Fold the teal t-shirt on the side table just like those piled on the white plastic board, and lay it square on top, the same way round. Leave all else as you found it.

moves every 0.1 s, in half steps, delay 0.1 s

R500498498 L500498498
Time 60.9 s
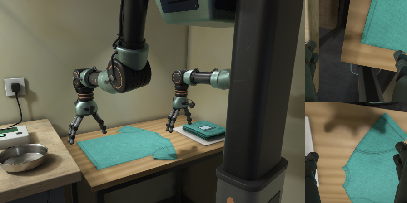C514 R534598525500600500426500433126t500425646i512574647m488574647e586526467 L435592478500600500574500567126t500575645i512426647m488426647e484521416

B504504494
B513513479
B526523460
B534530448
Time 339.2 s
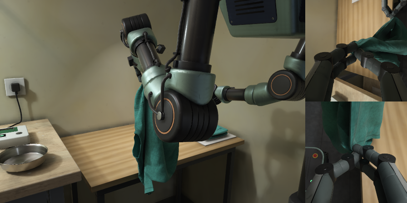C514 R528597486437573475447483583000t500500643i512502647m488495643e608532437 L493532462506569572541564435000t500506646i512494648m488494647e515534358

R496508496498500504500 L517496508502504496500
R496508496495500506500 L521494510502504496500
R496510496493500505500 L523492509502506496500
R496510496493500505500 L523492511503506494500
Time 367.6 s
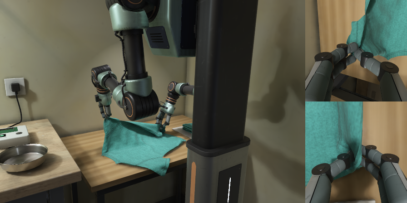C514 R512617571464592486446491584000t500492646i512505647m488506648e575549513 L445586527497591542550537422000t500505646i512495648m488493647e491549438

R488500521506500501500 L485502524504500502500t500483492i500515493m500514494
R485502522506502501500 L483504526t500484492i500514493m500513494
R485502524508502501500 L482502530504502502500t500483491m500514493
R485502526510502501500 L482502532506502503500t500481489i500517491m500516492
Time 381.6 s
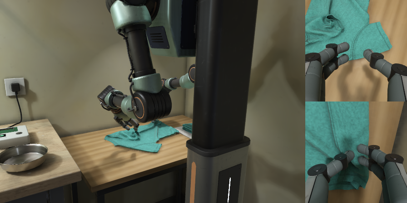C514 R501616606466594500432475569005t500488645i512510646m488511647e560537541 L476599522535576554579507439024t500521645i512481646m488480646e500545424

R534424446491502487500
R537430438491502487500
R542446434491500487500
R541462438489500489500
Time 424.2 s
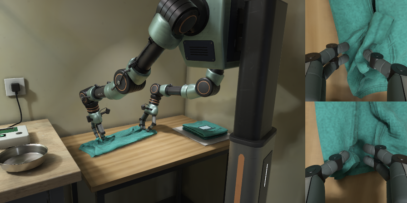C514 R490622581469593480429492570023t500480646i512519646m488520647e570554543 L433619542515597519557507418023t500521646i512481647m488480647e479536478

R498466502506500505500 L502466496506500497500
R502454498 L507454493507500493500
R507448493500500500500 L516450484505500491500
R511446489496500498500 L523450476505500491500
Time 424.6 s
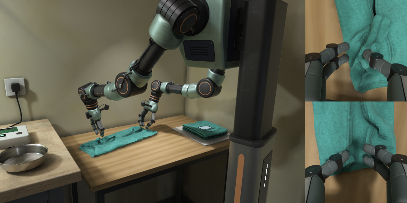C514 R490615582467593483429488570023t500480645i512519646m488520647e571554541 L434611542518596523558509419023t500520646i512481647m488480647e482540474

R514456483496500496500 L527460471505502493500
R514466483496500496500 L527468471505502493500
R511480489 L520480480
L509490491
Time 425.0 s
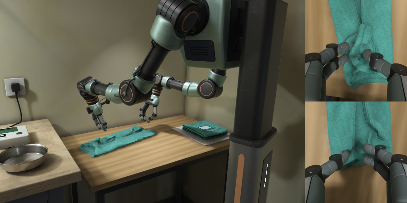C514 R492607579469593481429491570023t500480645i512519646m488520647e572555539 L438604537522594526557509419023t500520646i512481647m488480647e485545469

hold
hold
hold
hold
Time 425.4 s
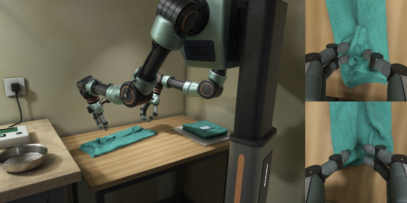C514 R493606579469593480429491570023t500480645i512519646m488520647e572555539 L439603536523594526557508419023t500520646i512481647m488480647e486546468

L500498500
hold
hold
hold
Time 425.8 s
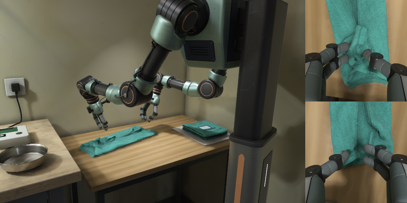C514 R493606579469593480429491570023t500480645i512519646m488520647e572555539 L439603536523594526557508419023t500520646i512481647m488480647e486546468

R494500503t500504500i500496500m500496500 L508500497502500498500t500495500i500504500m500505500
R487502507504500500500t500505500m500495500 L517500494i500505500m500506500
R481502512t500505500i500496500m500495500 L523500489504500496500t500495500i500505500m500506500
R478502514506500501500t500505500i500495500m500495500 L525498489504500496500t500495500i500505500m500505500
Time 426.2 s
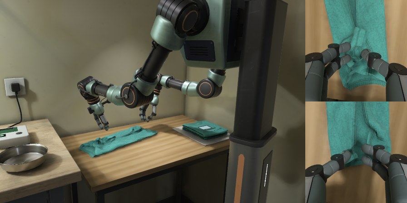C514 R490607581469593482429490570015t500484645i512516646m488515647e570554541 L442604536524593528558509419014t500516646i512485647m488485647e488547467

R476504515506502501500t500504500m500496500 L527502489504500496500t500497499i500502499m500503499
R474508517508502501500t500503499i500498499m500498499 L529504489505502494500t500491496i500507497m500507497
R476510517508500501500t500508497i500494498m500494498 L529506489505502494500t500497499i500502499m500503499
R476510517508500503500t500502499i500499499m500498499 L528508487505500494500t500494498i500504499m500505498
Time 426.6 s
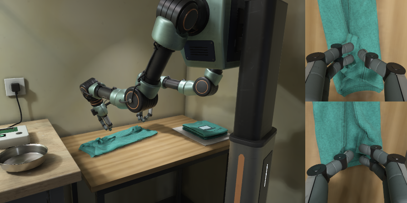C514 R485609584469594486429487570005t500489644i512512646m488511646e565552543 L447605534528591530557510419001t500509643i512490645m488491645e491550463

R478514516508502501500t500505498i500496499m500496499 L527512489505500494500t500493497i500506498m500507498
R480518514508502501500t500507497i500495498m500494498 L525516489505500494500i500506498m500506498
R483522510508500501500t500506498i500495499m500495499 L521520492505500494500t500506503i500497502m500495502
R485524508508500501500t500494503i500503502m500503502 L519524492
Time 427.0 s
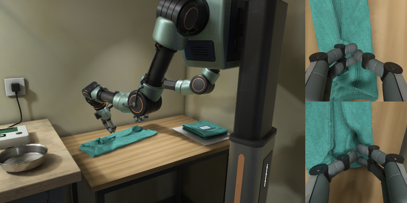C514 R480613588468594491430483569000t500496642i512507644m488506644e562550544 L452608532531589534558510419000t500505642i512494644m488494645e494552460

R489526505508500501500m500505502 L515528494502502498500
R496530504 L513530495
R500530502504500500500 L510530497502500498500
R500530500 L508528497
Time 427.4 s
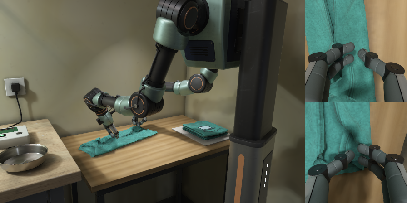C514 R478619589468595495430480568005t500488645i512511646m488511646e560549545 L455614531533588534557511419006t500512645i512489646m488489646e496553459

R502528498 L506526497
R502524498 L504522498
R504514498 L500516504504500502500
L495508509506500505500
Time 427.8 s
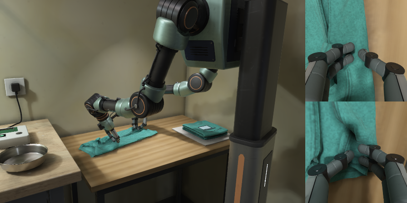C514 R478624589468595496430479568006t500488645i512511646m488511646e560549546 L455619531533588535558511419006t500512645i512489646m488489646e496553459

L488502515504500504500
L484500518500500504500
L479498522498500504500
L479496524497500506500
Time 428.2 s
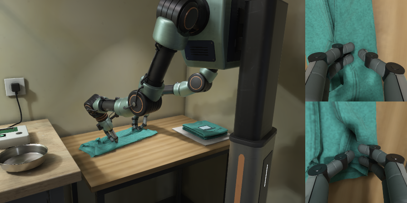C514 R478624589468595496430479568005t500489645i512511646m488511647e560549546 L452620534530588536557514419006t500512645i512489646m488489646e494552461

Rt500498500 L479494526497498506500
L479496526495498507500
Rt500498501 L477496526495498509500
L477498524495498509500
